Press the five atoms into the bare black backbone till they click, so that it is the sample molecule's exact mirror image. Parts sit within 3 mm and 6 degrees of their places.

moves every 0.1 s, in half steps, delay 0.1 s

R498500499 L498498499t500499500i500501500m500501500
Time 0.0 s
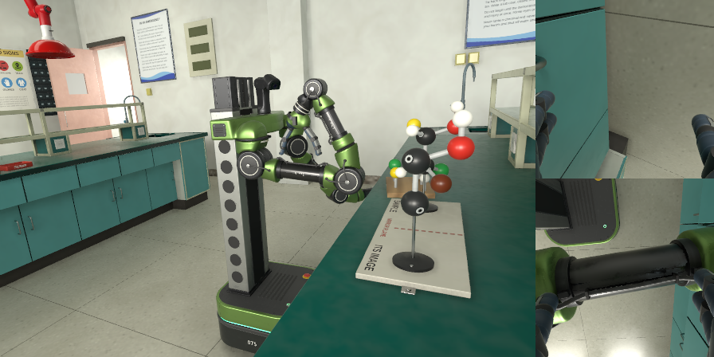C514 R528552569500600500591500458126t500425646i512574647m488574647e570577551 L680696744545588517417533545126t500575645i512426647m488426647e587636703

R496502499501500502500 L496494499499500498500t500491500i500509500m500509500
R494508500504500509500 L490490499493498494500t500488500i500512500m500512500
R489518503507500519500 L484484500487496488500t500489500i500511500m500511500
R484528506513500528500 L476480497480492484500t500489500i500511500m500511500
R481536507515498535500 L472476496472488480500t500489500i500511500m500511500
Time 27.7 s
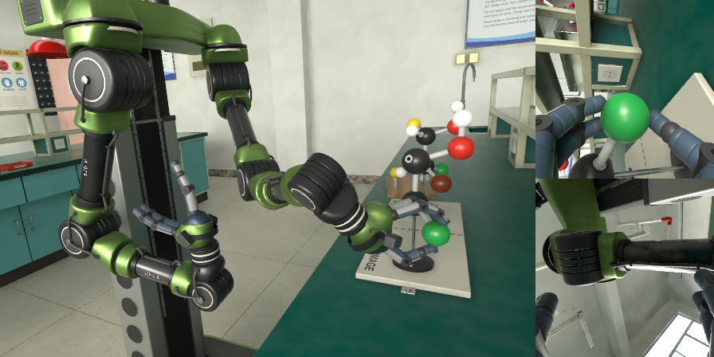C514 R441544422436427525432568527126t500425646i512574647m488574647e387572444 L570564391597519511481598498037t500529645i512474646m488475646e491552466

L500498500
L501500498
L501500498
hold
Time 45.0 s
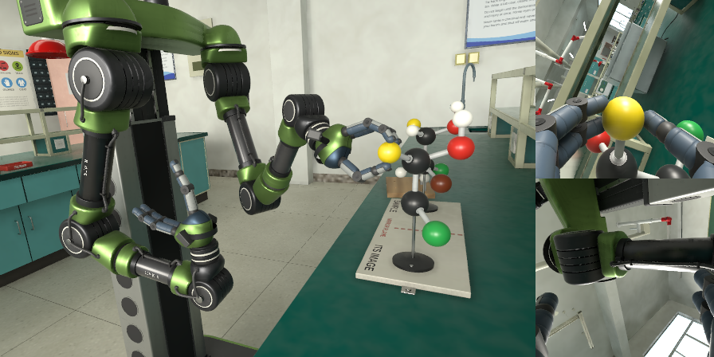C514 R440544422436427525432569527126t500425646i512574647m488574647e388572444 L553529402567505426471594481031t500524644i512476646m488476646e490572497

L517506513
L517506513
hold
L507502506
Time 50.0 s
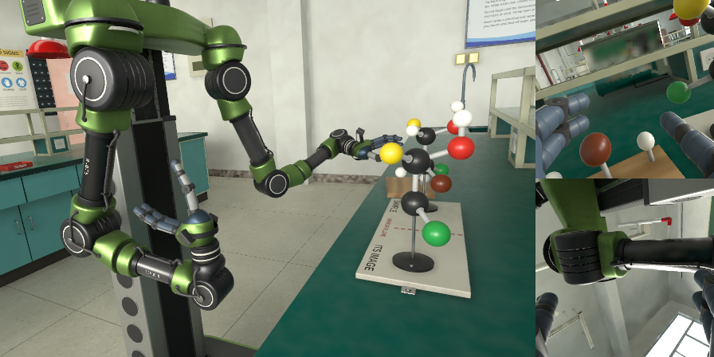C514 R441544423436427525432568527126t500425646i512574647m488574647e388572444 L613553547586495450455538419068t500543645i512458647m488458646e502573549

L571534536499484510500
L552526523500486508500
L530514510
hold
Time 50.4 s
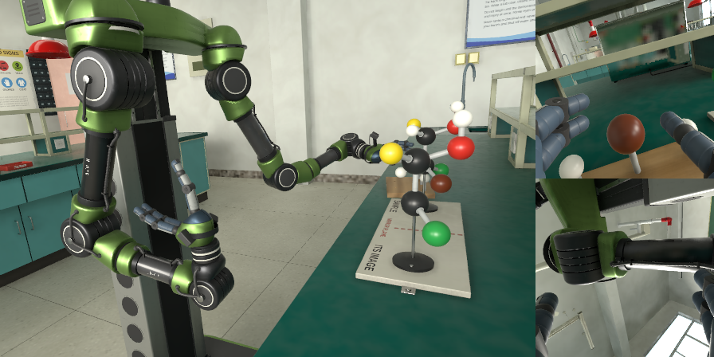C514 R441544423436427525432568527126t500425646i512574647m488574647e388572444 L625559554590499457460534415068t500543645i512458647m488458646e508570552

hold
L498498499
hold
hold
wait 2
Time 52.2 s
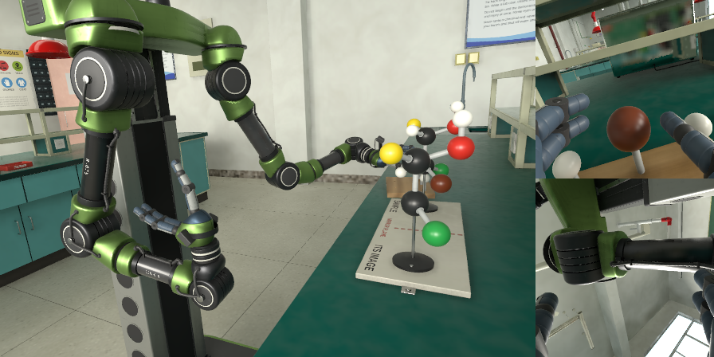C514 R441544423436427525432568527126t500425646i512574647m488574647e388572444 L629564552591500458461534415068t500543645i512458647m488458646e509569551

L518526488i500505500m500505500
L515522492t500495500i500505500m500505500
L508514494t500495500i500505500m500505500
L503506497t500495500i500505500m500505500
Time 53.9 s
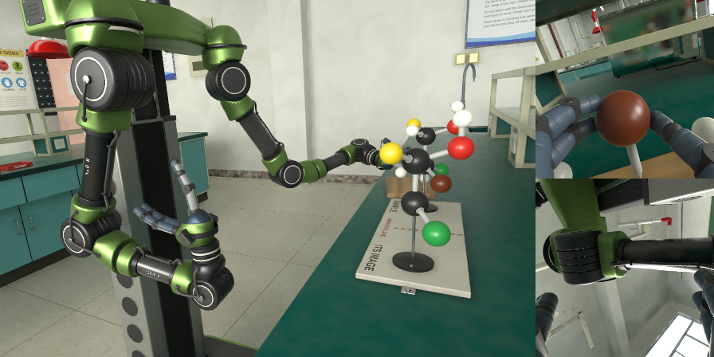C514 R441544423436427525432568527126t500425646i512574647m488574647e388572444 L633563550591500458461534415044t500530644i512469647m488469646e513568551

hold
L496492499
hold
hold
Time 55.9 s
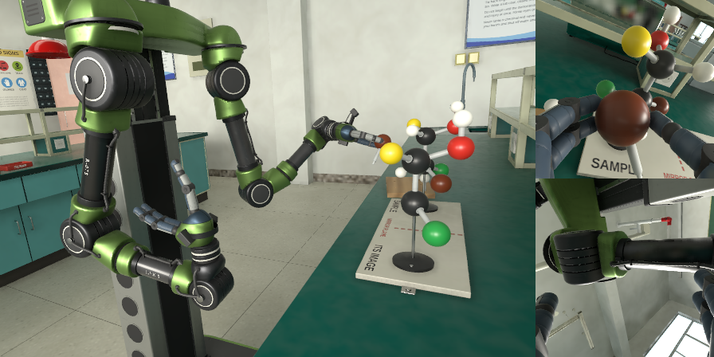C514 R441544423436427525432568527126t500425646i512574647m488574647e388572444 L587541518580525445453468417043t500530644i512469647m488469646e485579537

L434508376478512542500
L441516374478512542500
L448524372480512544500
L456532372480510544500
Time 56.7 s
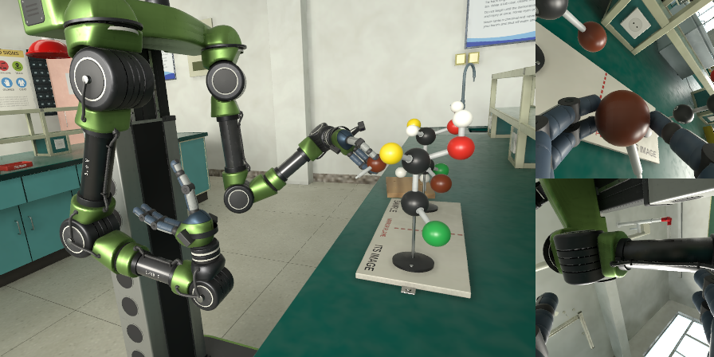C514 R441544423436427525432568527126t500425646i512574647m488574647e388572444 L571551475554546430473430434043t500530644i512469647m488469646e471581530

L516566382485498548500
L528566383483494545500
L542562385481492545500
L552556386480490542500
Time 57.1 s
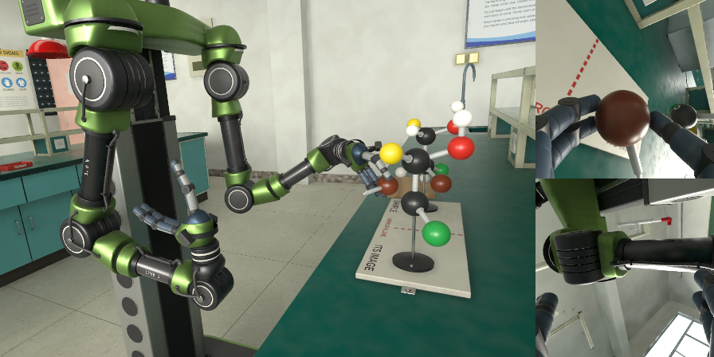C514 R441544423436427525432568527126t500425646i512574647m488574647e388572444 L574562456542552426494420440043t500530644i512469647m488469646e475581529

L565540385479488540500
L574526390477488537500
L575508400477490529500
L569496415480492521500
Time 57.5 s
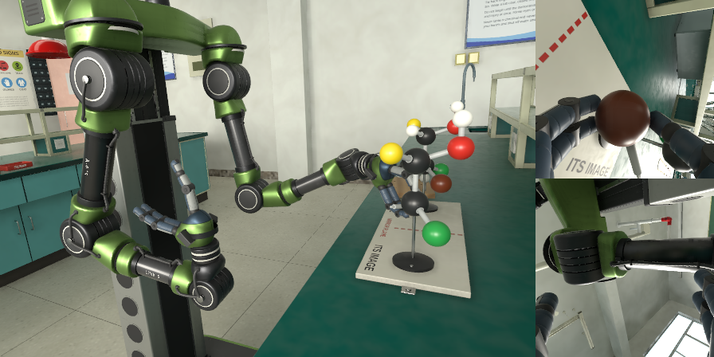C514 R441544423436427525432568527126t500425646i512574647m488574647e388572444 L583567440536552422513415449043t500530644i512469647m488469646e483580525

L557488435486492515500
L542486453489494509500
L526488474
hold
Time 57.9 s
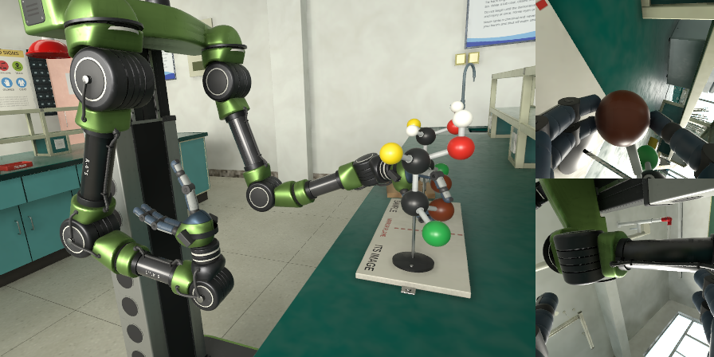C514 R441544423436427525432568527126t500425646i512574647m488574647e387572444 L592566429534548419522412457043t500530644i512469647m488469646e494577519

hold
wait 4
L501498502
hold
hold
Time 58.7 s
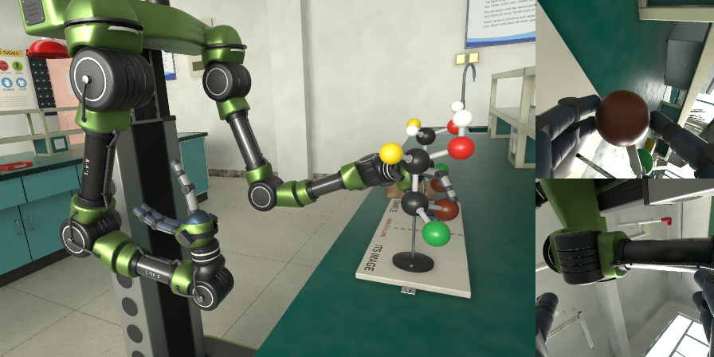C514 R441544423436427525432568527126t500425646i512574647m488574647e387572444 L593565428535547419523412458043t500530644i512469647m488469646e495576518

hold
hold
L492496498
L487494496
L481492493
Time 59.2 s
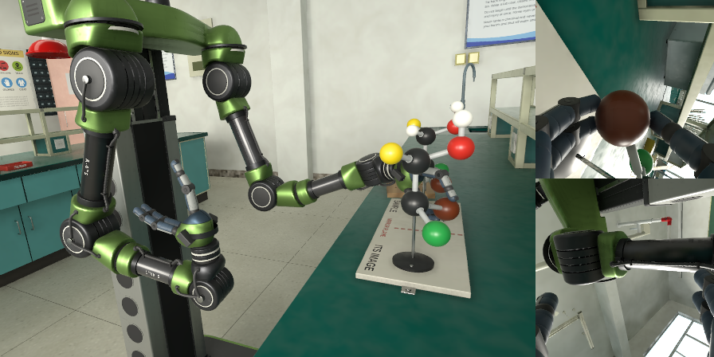C514 R441544423436427525432568527126t500425646i512574647m488574647e387572444 L593565428535547419523412458043t500530644i512469647m488469646e495576518

L481492493
L484492491
L484494491
L486494492
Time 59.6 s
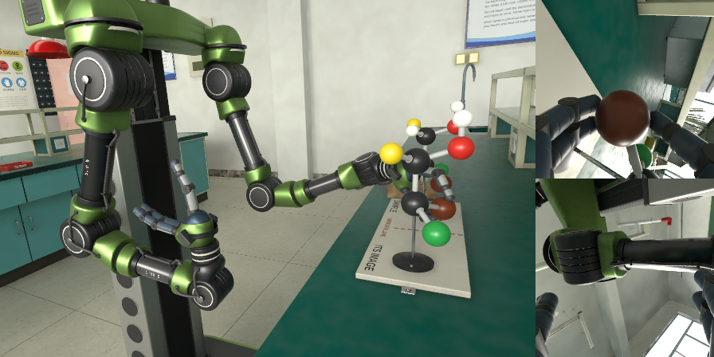C514 R441544423436427525432568527126t500425646i512574647m488574647e387572444 L591564426535547419523412458043t500530644i512469647m488469646e494577518

L485494494
L487494494
hold
hold
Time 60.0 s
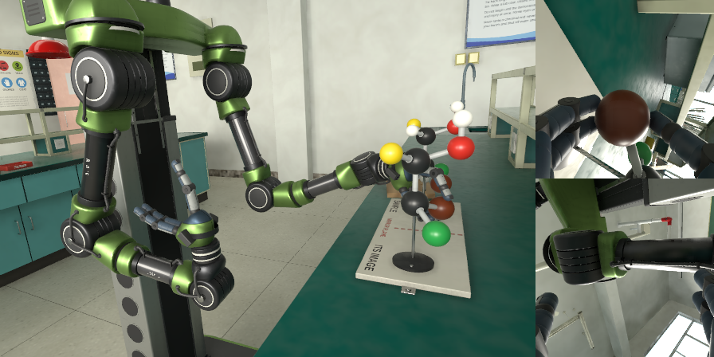C514 R441544423436427525432568527126t500425646i512574647m488574647e388572444 L589564426535548419523412458043t500530644i512469647m488469646e493577518

hold
L491496495
L487494494
L486492492
L484492491
L482492489
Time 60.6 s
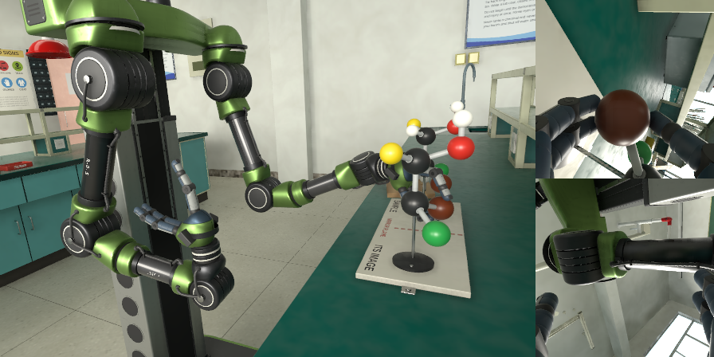C514 R441544423436427525432568527126t500425646i512574647m488574647e387572444 L589564426535548419523412458043t500530644i512469647m488469646e492577518

L480490488
hold
hold
L491496495
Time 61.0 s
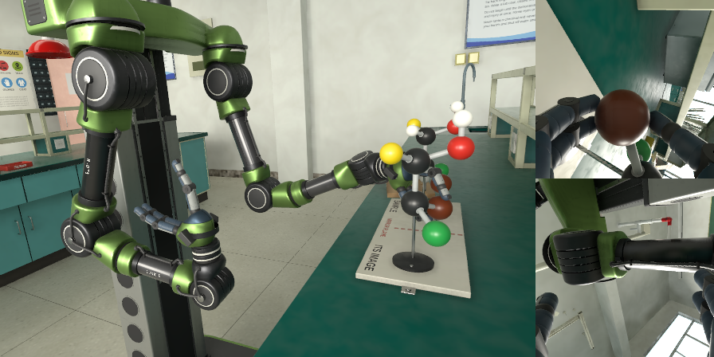C514 R441544423436427525432568527126t500425646i512574647m488574647e387572444 L588563425535548420523412458043t500529644i512469647m488469646e492577518

L496498499
L500500500
L503500503
hold
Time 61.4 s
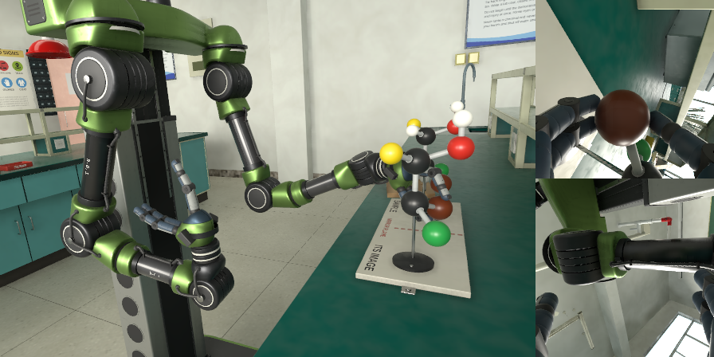C514 R441544423436427525432568527126t500425646i512574647m488574647e387572444 L588563425535548419523412458043t500530644i512469647m488469646e492577517

hold
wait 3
L499500502t500488497i500512497m500511498
Lt500499500i500500501m500501500
L499500502t500501500i500498500m500499500
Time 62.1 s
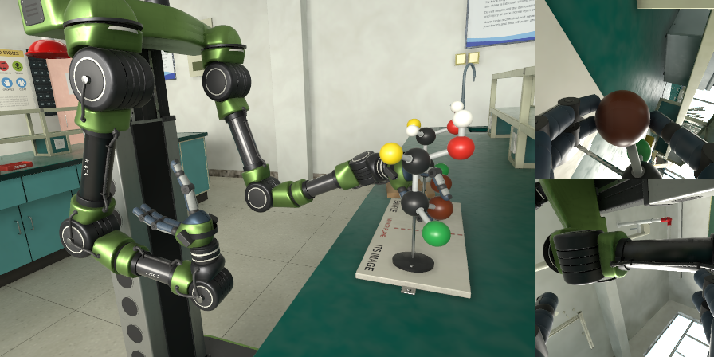C514 R441544423436427525432568527126t500425646i512574647m488574647e387572444 L588563425534547419523412458044t500530645i512469647m488469646e493577517

L499498504t500502500i500497500m500497500
L500494516t500503500i500496500m500496500
L500490531t500508500i500493500m500492500
L494486546500502500500t500511500i500491500m500491500
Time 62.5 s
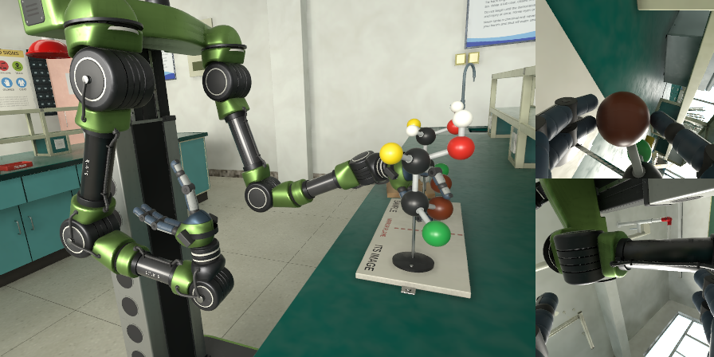C514 R441544423436427525432568527126t500425646i512574647m488574647e388572444 L589563426535548419523412458051t500534645i512465647m488465647e493577518

L483486553502504499500t500508501
L465488561505508495500m500497500
L444490568508512492500
L424486579512514487500
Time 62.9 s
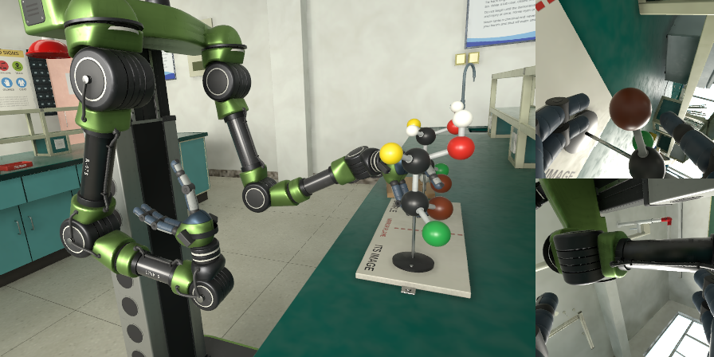C514 R441544423436427525432568527126t500425646i512574647m488574647e388572444 L586561435533548419521413456068t500543646i512458647m488458647e490578521

L415484591515516481500
L417478606519514476500
L425472616520512472500t500496500i500504500m500504500
L441468625523506469500t500495500i500510500m500505500
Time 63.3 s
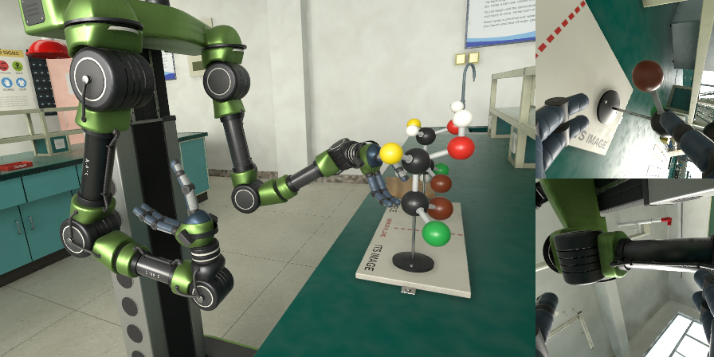C514 R441544423436427525432568527126t500425646i512574647m488574647e388572444 L571558452533552421506416446067t500543646i512458647m488458647e477580528

L456464629524502467500i500505500m500505500
L476462632526496466500t500495500i500505500m500505500
L492462635527492464500t500495500i500504500m500505500
L508462635529488462500t500498500i500502500m500502500
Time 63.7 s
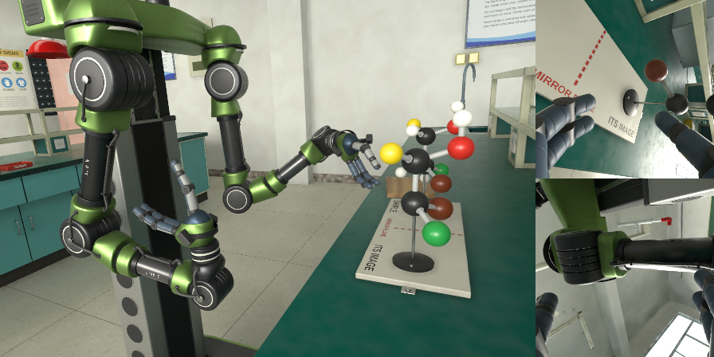C514 R441544423436427525432568527126t500425646i512574647m488574647e388572444 L566553470542555428493423437056t500537646i512464647m488464647e471581530

L521466634529486462500t500491498i500508498m500507499
L534468632528484464500t500497499i500502499m500502500
L543472630527482464500t500493499i500506499m500506499
L549476630527482464500t500503501i500498501m500499501
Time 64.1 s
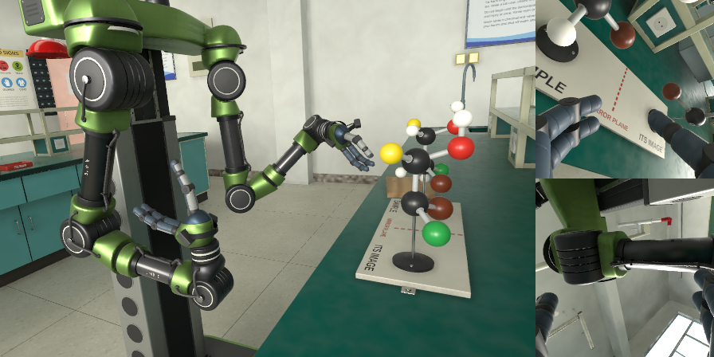C514 R441544423436427525432568527126t500425646i512574647m488574647e388572444 L570548492558555440483436425045t500531645i512470646m488468646e471581530

L556480627526482466500t500503501
L563488625526482466500
L571496619524482467500i500498500m500499500
L581512612520480466500
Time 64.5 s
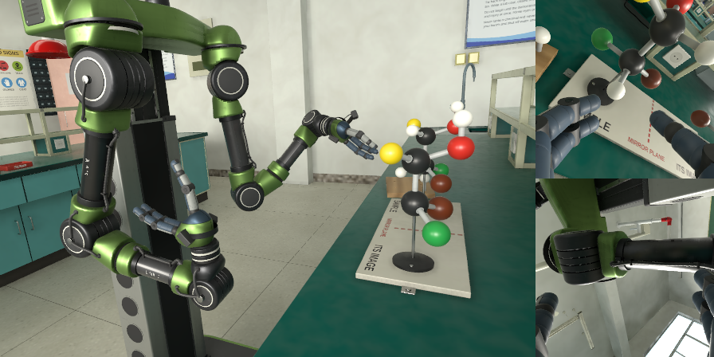C514 R441544423436427525432568527126t500425646i512574647m488574647e388572444 L579545512574549454480451415048t500533646i512468647m488468647e477580532

L591526600516480465500
L601544579510478465500
L606556560507478467500
L610568537502474469500
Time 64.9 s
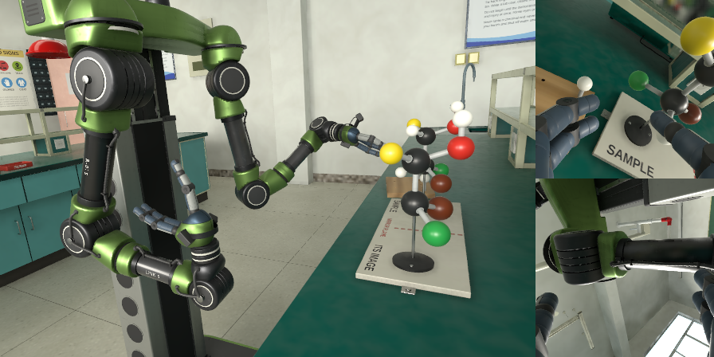C514 R441544423436427525432568527126t500425646i512574647m488574647e388572444 L597551529587536467481462409049t500533646i512467647m488468647e482580535

L609572520502472471500
L600570505501472475500
L586562495502472478500
L565546489502478484500
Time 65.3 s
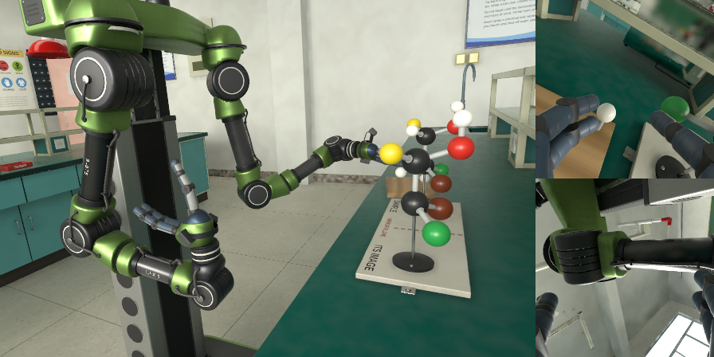C514 R441544423436427525432568527126t500425646i512574647m488574647e388572444 L612560532595524479488464407049t500533646i512467647m488468647e483580535

L545532487503482488500
L525516490
L510508494501494496500
hold
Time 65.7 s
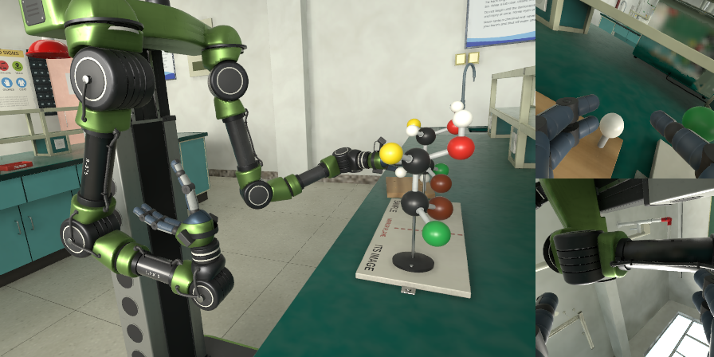C514 R441544423436427525432568527126t500425646i512574647m488574647e388572444 L620565531598518488495466406049t500533646i512467647m488468647e485579534

hold
L498498499
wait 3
L499498498
hold
hold
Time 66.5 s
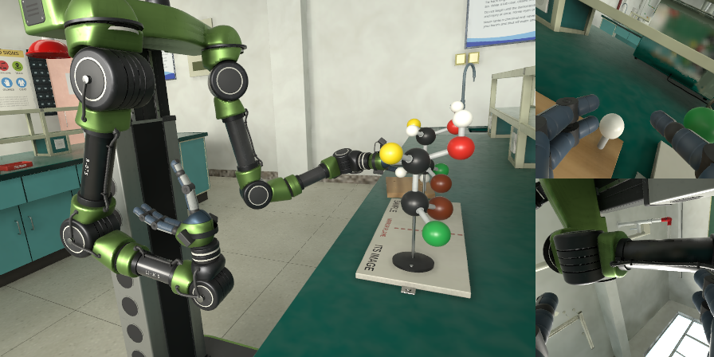C514 R441544423436427525432568527126t500425646i512574647m488574647e388572444 L620566531598517489495466406049t500533646i512467647m488468647e485579534

hold
L502506499
L509518498
L518530497
L524536496
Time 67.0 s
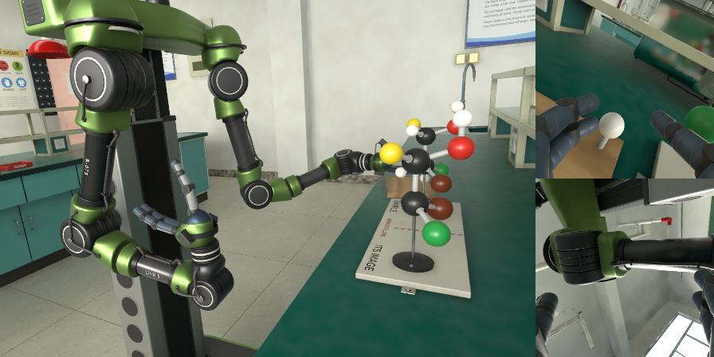C514 R441544423436427525432568527126t500425646i512574647m488574647e388572444 L621567530598517489495467406049t500533646i512467647m488468647e485579534

L524536496
L521532498t500496500i500504500m500505500
L519528499t500495500i500505500
L515524498t500495500i500505500m500505500
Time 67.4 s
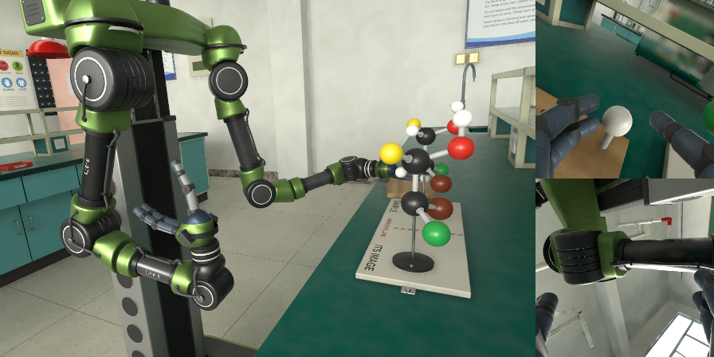C514 R441544423436427525432568527126t500425646i512574647m488574647e388572444 L626574530598517489495466406043t500531646i512470647m488471647e488579534

L511516499t500495500i500505500m500506500
L504508499t500495500i500505500m500506500
Lt500495500i500505500m500506500
Lt500495500i500505500m500506500
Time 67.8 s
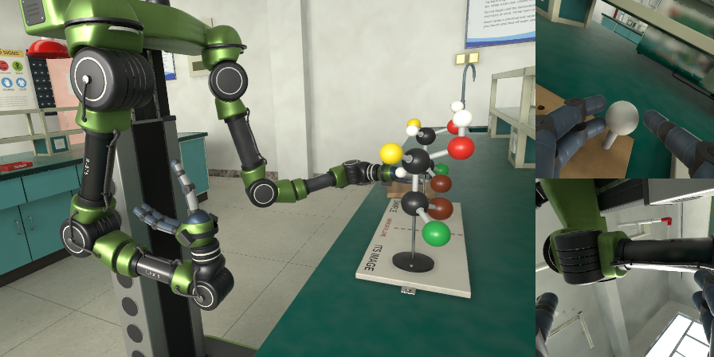C514 R441544423436427525432568527126t500425646i512574647m488574647e388572444 L627576530598517489495466406033t500526646i512475647m488476647e489579535

Lt500495500i500505500m500506500
Lt500494500i500505500m500502500
Lt500500499i500505500
L498496499t500494498i500504499m500506498
